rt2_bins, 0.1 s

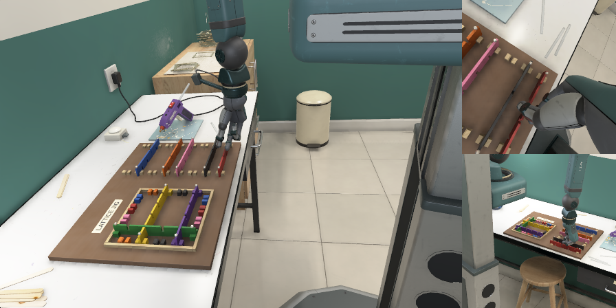R 373 -103 816, -3 60 -80, 4 -80 -60, 0, tips 46 51 117, 20 47 122, 6 40 64. Base. Camera 38 565 1219, 39 -78 -50, -91 -40 -8

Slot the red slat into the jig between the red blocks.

0 128 128 125 128 128 127 255 128 128 128 128 128 128 128 128 128 128 128 128
